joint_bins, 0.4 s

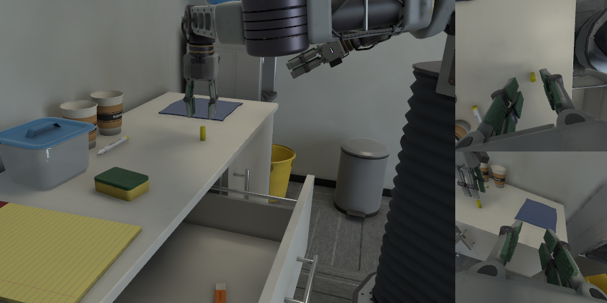R joints 88 14 -101 104 -151 42 -109, 550 234 902, 55 66 -51, 77 -64 0, 44. L joints 27 83 -31 96 83 -86 -25, 497 569 817, 1 0 -100, -58 -82 0, 44. Torso joints 242. Camera -485 978 1122, 83 -41 -37, -44 -90 2

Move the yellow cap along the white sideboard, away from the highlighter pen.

128 128 128 128 128 128 128 100 119 123 123 125 122 141 128 82 128
